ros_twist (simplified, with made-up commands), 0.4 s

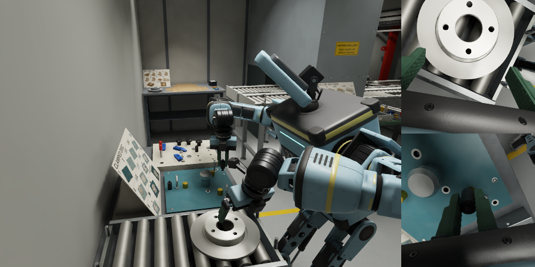R 390 -140 124, 0 0 -100, -92 38 0, 19. L 461 251 169, 9 -44 -89, -98 -20 0, 110. Base. Camera 692 805 622, -20 -92 -34, -98 21 -1

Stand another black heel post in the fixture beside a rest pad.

right_twist: {linear: {x: -0.022, y: 0.208, z: -0.054}, angular: {x: 0.00, y: 0.00, z: 0.31}}
right_gripper: {position: 0.008}
left_twist: {linear: {x: 0.000, y: 0.000, z: 0.000}, angular: {x: 0.00, y: 0.00, z: 0.00}}
left_gripper: {position: 0.110}
cmd_vel: {linear: {x: 0.000, y: 0.000}, angular: {z: 0.000}}
